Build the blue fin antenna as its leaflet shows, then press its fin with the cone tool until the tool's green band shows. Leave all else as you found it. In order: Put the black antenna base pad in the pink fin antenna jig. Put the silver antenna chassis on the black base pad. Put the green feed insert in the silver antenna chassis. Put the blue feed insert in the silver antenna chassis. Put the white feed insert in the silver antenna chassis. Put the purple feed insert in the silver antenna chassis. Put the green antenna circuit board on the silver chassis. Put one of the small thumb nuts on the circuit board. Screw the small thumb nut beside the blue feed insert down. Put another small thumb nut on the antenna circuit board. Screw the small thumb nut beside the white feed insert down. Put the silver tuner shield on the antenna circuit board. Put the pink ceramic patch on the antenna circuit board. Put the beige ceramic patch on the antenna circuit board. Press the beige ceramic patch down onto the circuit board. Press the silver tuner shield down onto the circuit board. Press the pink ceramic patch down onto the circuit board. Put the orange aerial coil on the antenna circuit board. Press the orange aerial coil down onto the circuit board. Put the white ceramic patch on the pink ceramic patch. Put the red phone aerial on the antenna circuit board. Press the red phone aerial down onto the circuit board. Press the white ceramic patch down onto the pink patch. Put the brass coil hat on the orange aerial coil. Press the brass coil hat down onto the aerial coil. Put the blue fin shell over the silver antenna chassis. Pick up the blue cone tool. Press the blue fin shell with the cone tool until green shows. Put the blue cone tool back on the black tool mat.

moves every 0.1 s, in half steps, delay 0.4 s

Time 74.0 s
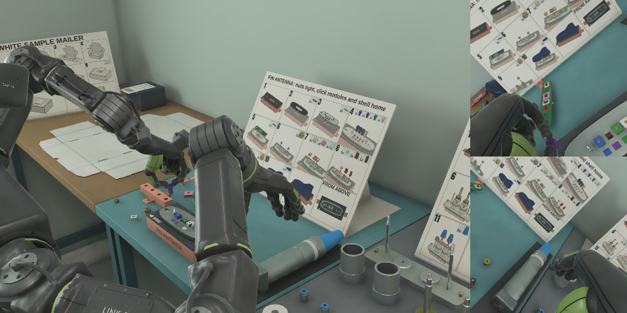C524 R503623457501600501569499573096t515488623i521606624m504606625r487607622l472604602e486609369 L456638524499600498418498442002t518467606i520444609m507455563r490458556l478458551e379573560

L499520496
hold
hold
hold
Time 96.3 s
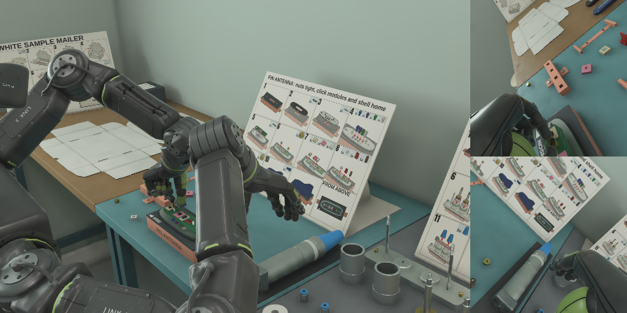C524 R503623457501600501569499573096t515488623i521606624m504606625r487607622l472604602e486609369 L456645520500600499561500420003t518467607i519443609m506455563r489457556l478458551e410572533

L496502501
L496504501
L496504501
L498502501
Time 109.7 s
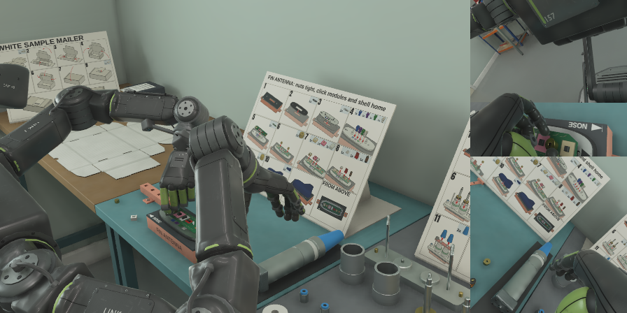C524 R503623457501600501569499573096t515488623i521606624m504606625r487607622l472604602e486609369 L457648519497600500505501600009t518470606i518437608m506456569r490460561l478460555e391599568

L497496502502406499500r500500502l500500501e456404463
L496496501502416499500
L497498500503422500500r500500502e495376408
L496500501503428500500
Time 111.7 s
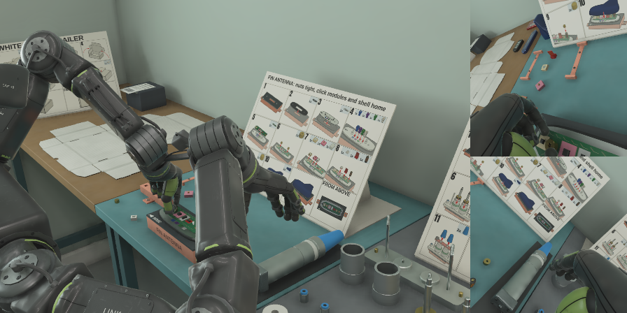C524 R503623457501600501569499573096t515488623i521606624m504606625r487607622l472604602e486609369 L456647520498600499510499401008t517470606i518437608m506457574r490460566l479461560e404566532

L497500500500468500500
hold
hold
hold
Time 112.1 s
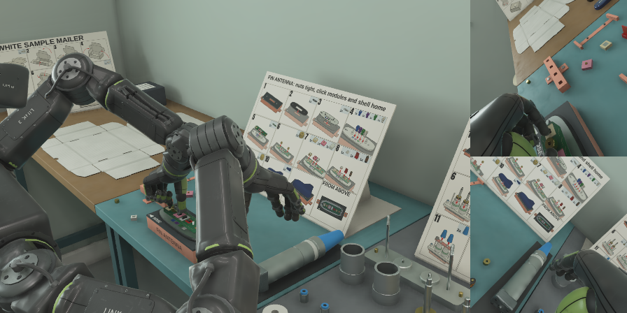C524 R503623457501600501569499573096t515488623i521606624m504606625r487607622l472604602e486608369 L456648519497600499573501431008t517470606i518437608m506457574r490460566l479461560e413577534

Lt500495500i500505500
hold
Li501505500
Lt500502500i501506500
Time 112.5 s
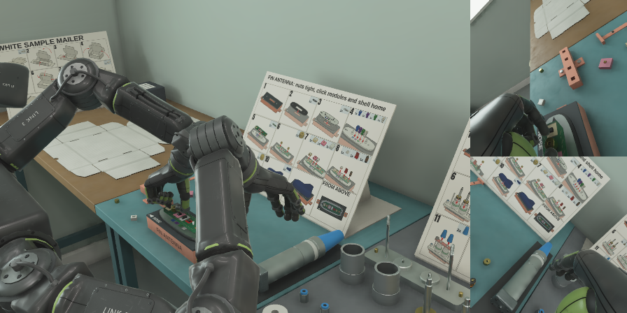C524 R503623457501600501569499573096t515488623i521606624m504606625r487607622l472604602e486609369 L455648519498600499578501437008t517470606i518437608m506457574r490460566l479461560e413577534

Lt500501499i500502499r500500499
Lt501497498i501504497m500500498r500500498l500500498
Lt501492496i501506495m500500497r500500497l501500497
Lm500500497r500500497
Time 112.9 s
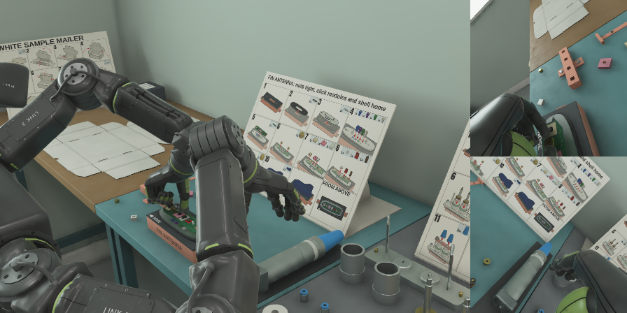C524 R503623457501600501569499573096t515488623i521606624m504606625r487607622l472604602e486609369 L456648519498600499577501437003t517467607i518441609m507457574r490460566l479461560e413577534

L498498501500516500500t500492496i501508496m500500497r500500497l501499497
L497498502498546501500m500500497r500500497e486480495
L497498502497574500500t500492497m500500497r500500497l500500498e474466494
L498498504496592498500m500500497r500500497l500500498
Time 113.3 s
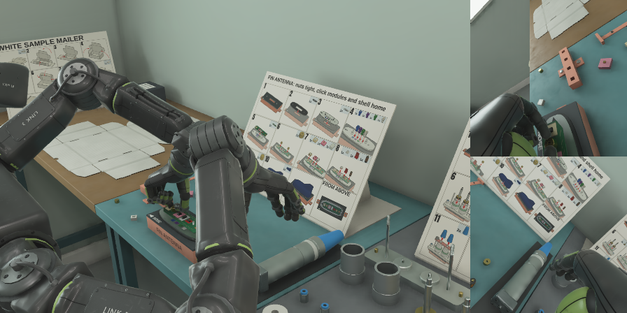C524 R503623457501600501569499573096t515488623i521606624m504606625r487607622l472604602e486609369 L456648519498600499577501437002t518467606i518442608m507457571r491460564l479461557e413577534

L498498504496602498500
L498498504498604497500m500500497r500500497l500499498
L500498503498604497500
L501498502497604500500t500492496m500500497r499499498l500499498
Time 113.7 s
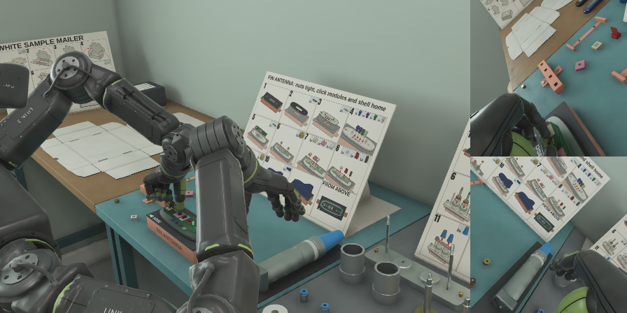C524 R503623457501600501569499573096t515488623i521606624m504606625r487607622l472604602e486609369 L456648519497600498539499408002t518466606i518442608m507457568r491460560l479460555e408572535

L501500502497604500500
L501498502496604498500e430526573
L501498502496604498500m500499499r500498499l500499499
L502498499496604498500
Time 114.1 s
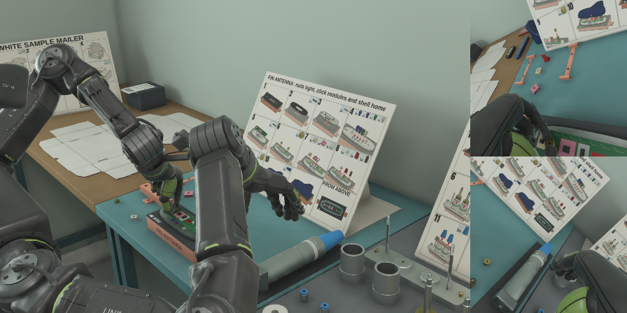C524 R503623457501600501569499573096t515488623i521606624m504606625r487607622l472604602e486609369 L456648520497600498462497407002t518466607i518442608m507456565r491460558l479459552e397571547

L502498499498600497500e438550558
L502498499498592497500
L500498497499586498500
L500498497499582498500
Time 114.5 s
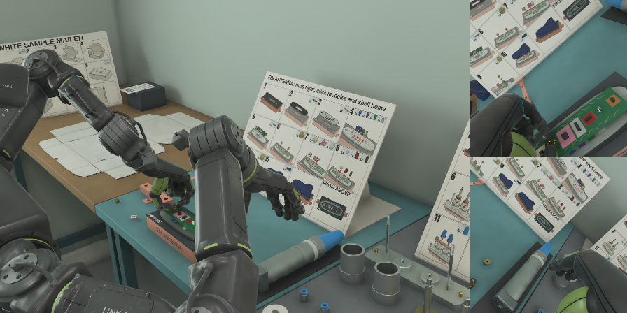C524 R503623457501600501569499573096t515488623i521606624m504606625r487607622l472604602e486609369 L456648520497600498408496461003t518466607i518442608m507456563r490458556l478458551e382580563

L502498496496582498500e498570528
L502498496496584498500e517598527
L502498496498588497500e539612516
L500498497499594498500
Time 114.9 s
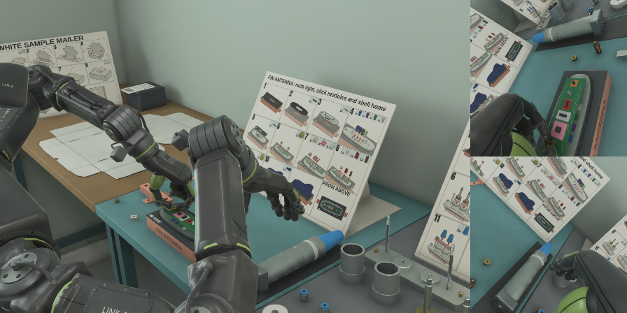C524 R503623457501600501569499573096t515488623i521606624m504606625r487607622l472604602e486609369 L457648520497600499403497524003t517467607i518442608m507456563r490458556l478458551e374590571

L499498496499600498500
L498498494497604500500
L498498494497606500500
L496498495497608500500e589508452
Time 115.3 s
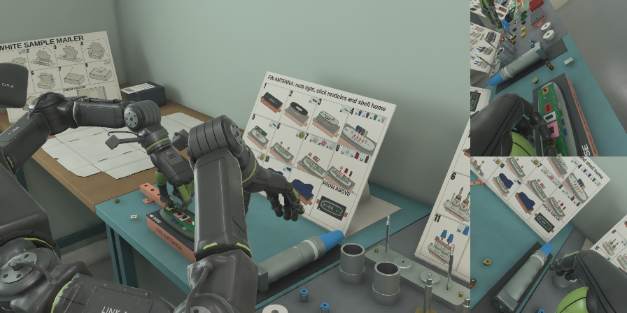C524 R503623457501600501569499573096t515488623i521606624m504606625r487607622l472604602e486609369 L457648520497600499438499578003t518467607i518443608m507456563r490458556l478458551e380610575

L496498495499608498500e584492446
L495498496499606498500
L495500496500606500500e570476439
L495500496500604500500e561448438
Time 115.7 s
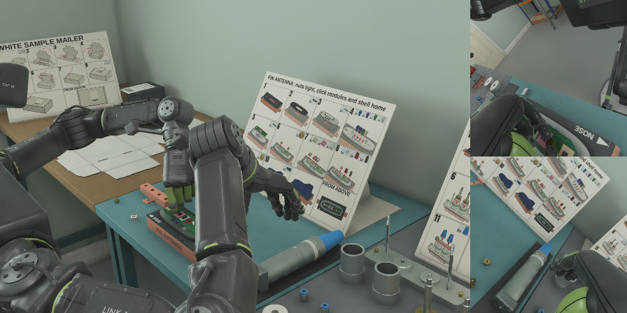C524 R503623457501600501569499573096t515488623i521606624m504606625r487607622l472604602e486609369 L457648519498600498510502599003t518467607i518443608m507456563r490458556l478458551e396615568

L493500498500598500500e541418441
L494500499500580500500e527416446
L496498501503544500500
hold
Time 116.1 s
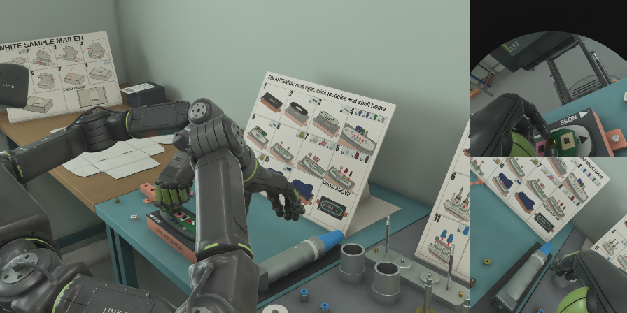C524 R503623457501600501569499573096t515488623i521606624m504606625r487607622l472604602e486609369 L456648519498600497576503564003t519467607i518443608m507456563r490458556l478458551e411610556

hold
L497498500503502500500
hold
Lt500494497i501505497
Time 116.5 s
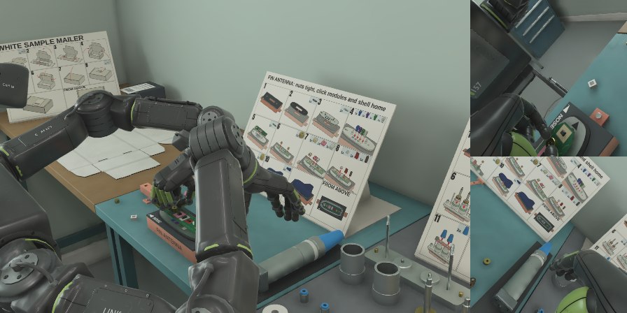C524 R503623457501600501569499573096t515488623i521606624m504606625r487607622l472604602e486609369 L456648519498600497594503533003t519467607i518443608m507456563r490458556l478458551e414599550

Lt500499499i500501499
L497500500501488502500t500502500i500498500e497494500
L499500498501460502500t500504500i500496500
L500498500503434500500t500505501
L498498501503414500500t499502500i499495500m500501503r500501502l500501501e456496545
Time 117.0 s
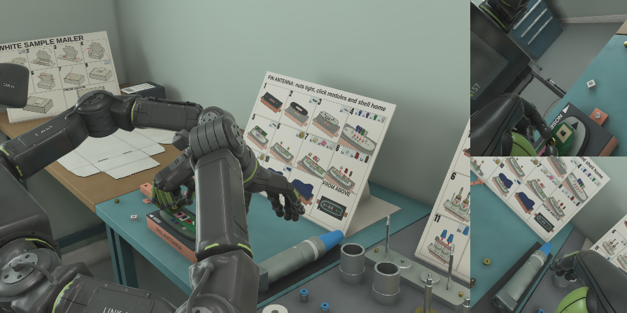C524 R503623457501600501569499573096t515488623i521606624m504606625r487607622l472604602e486609369 L456647519498600498595503532003t518467607i518443608m507456563r490458556l478458551e414599549

L500498503503400500500t499499500i499497500m500500506r500503503l500500503
L500498503503394500500m500502507r500502506l500501504
L500498503501394502500m500500506r500501504l500501503e422516562
L500496503502396499500m500500505r500500503l501502505
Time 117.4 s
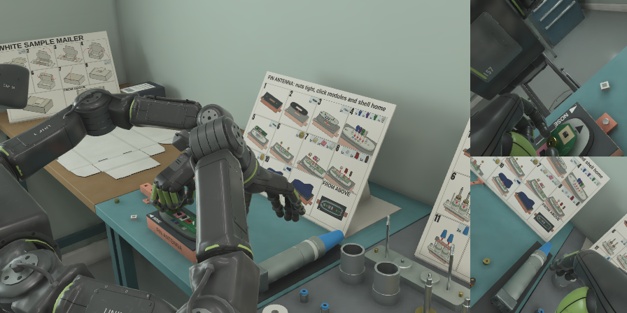C524 R503623457501600501569499573096t515488623i521606624m504606625r487607622l472604602e486609369 L457648518497600499578503563009t519471607i518439608m507456563r490458556l478458551e409598555

L500496503502396499500m500499504r500500502l501502503
L498496504503396500500r500500502l501501503e417464528
L498498504503396500500r500500502l500500502
L497498502502402499500r500500502e435432495
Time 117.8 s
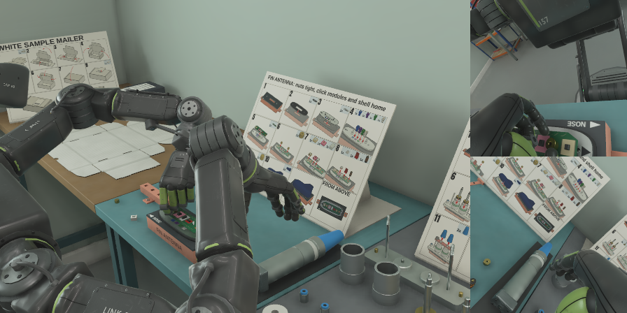C524 R503623457501600501569499573096t515488623i521606624m504606625r487607622l472604602e486609369 L457648519496600499512501599008t518469607i518436608m507457571r490460562l478460555e393599567

L497498502502408499500r500500502l500500501
L497498502503414500500
L496498501503422500500e487390431
L496500501503426500500
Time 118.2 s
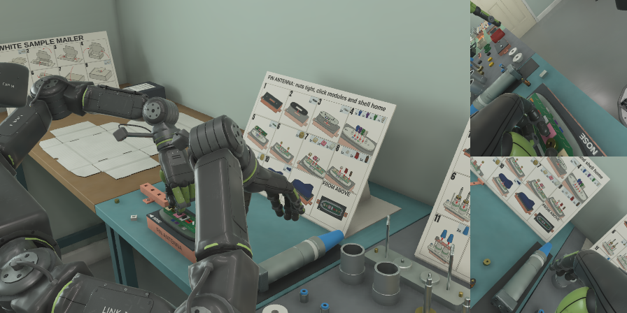C524 R503623457501600501569499573096t515488623i521606624m504606625r487607622l472604602e486609369 L457648519496600499439499579008t518469607i518436608m507456574r490460564l479461559e377589570

L497498502503424500500
L495498504503424500500
L495498504503424500500e527422354
L495498504504420502500e528462403
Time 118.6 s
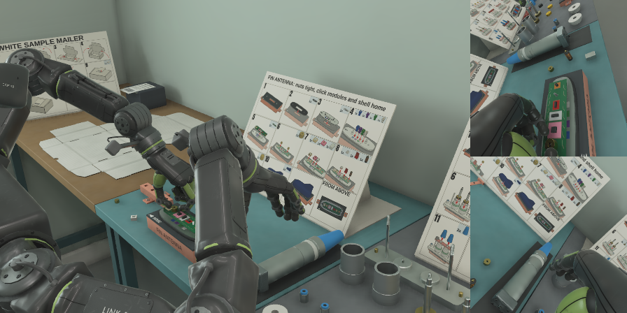C524 R503623457501600501569499573096t515488623i521606624m504606625r487607622l472604602e486609369 L457648520497600498405498530008t518469607i518436608m507456574r490460566l479461559e374566556

L497500502503418500500e530492456
L498498504502412499500e540510491
L497498502503402500500e556524506
L497498500503396500500e569540514
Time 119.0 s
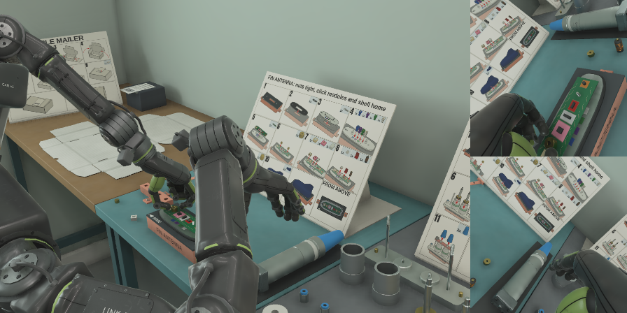C524 R503623457501600501569499573096t515488623i521606624m504606625r487607622l472604602e486609369 L457648520497600499403497475008t518469607i518436608m507456574r490460566l479461559e379550529

L498500497501394502500e580554521
L496500495501394502500e583566526
L495500496502394503500e580572526
L494502499502396503500
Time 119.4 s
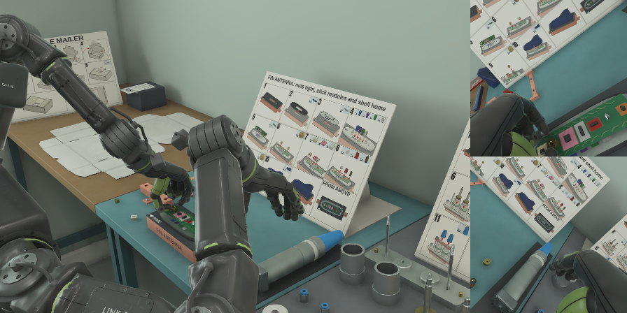C524 R503623457501600501569499573096t515488623i521606624m504606625r487607622l472604602e486609369 L456647521498600499441498419008t517469607i518436608m507456574r490460566l479461559e389554529

L496500498501396502500e559554496
L496498495501400502500e551564512
L498500497500410503500e539560516
L497500500501440502500
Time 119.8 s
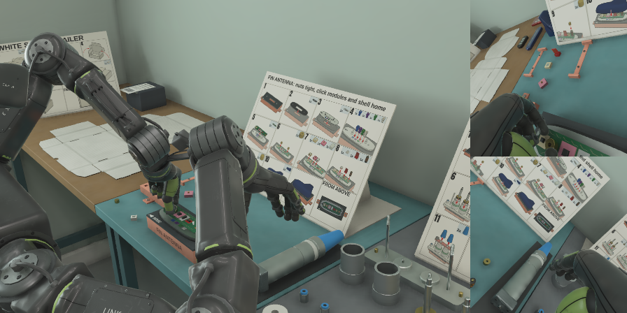C524 R503623457501600501569499573096t515488623i521606624m504606625r487607622l472604602e486609369 L456647520498600499515499401008t517469607i518436608m507456574r490460566l479461559e405567532

L497500500500474500500
hold
hold
hold
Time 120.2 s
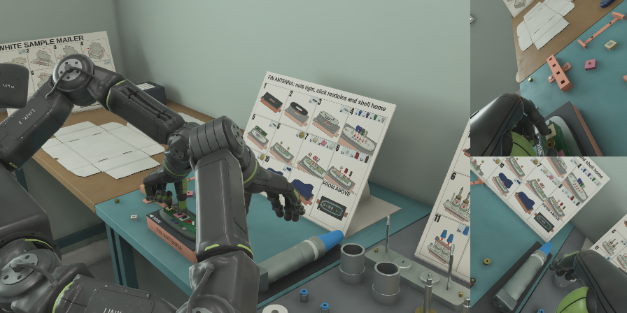C524 R503623457501600501569499573096t515488623i521606624m504606625r487607622l472604602e486609369 L456647519498600499575501433008t517469607i518436608m507456574r490460566l479461559e413577534

hold
Lt500495500i501505500
hold
Li501505500
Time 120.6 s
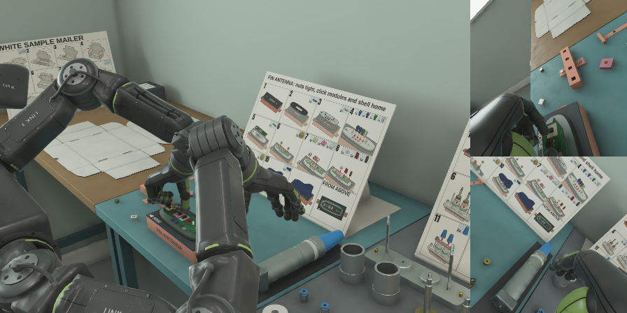C524 R503623457501600501569499573096t515488623i521606624m504606625r487607622l472604602e486609369 L455648519498600498578501438008t517469607i518436608m507456574r490460566l479461559e413577534

Lt500502500i500505500
Lt500501499i500502499
Lt500498497i500504497m500500499r500499499l500500499
L497498500500510500500m500500497r500499498l500500498
L497498500500538500500t501495498r500500497l501500497
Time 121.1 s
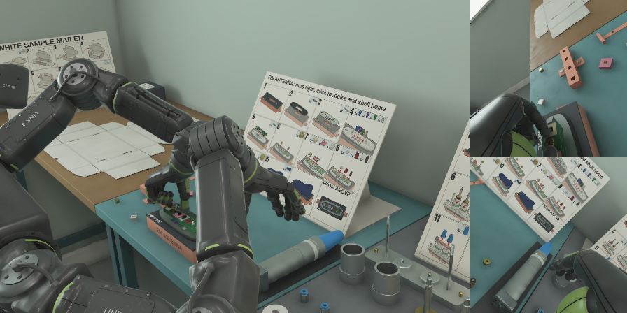C524 R503623457501600501569499573096t515488623i521606624m504606625r487607622l472604602e486609369 L456648519498600498578501438003t518467607i518441608m507456574r490460566l479461559e413577534

L497498502497566500500t500496499i501504499m500500497r500500497
L498498504496588498500m500500497r500500497l501499498e470476517
L498498504496600498500l500499498
L500500503499604498500t500496498r500499498
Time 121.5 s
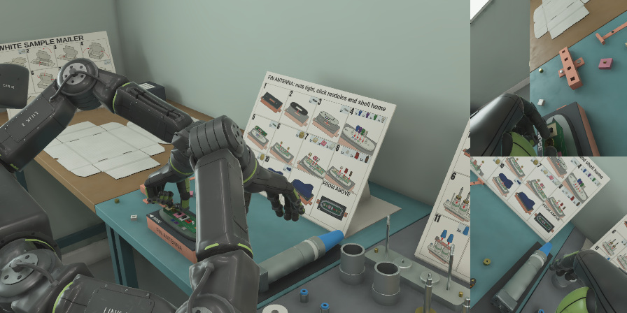C524 R503623457501600501569499573096t515488623i521606624m504606625r487607622l472604602e486609369 L455648519497600499574501433003t518467606i518442607m507456572r490459564l478461558e412576534

L500500503499604498500
L500500503496604498500m500500499e442498557
L501500502496604498500
L501500502496604498500
